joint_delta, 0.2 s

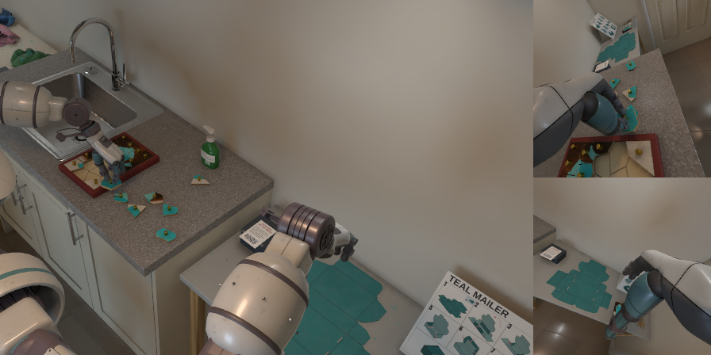R joints 29 106 17 100 101 -73 15, 606 -571 1355, 0 0 -100, 100 0 0, 119, tips 21 -14 152, 30 130 154, 6 130 155. L joints 116 76 -101 114 108 -51 -35, 601 313 994, -2 0 -100, -43 90 1, 0, tips 21 -45 154, 24 -73 155, 9 -54 86. Torso joints 477. Base. Camera -72 -968 2286, 57 49 -66, 71 -70 10

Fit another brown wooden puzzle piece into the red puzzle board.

R503502502499502498500500t500500500i500500500m500500500 L528532475501405545667500t500496499i500504500m500500501 T498 B500500500
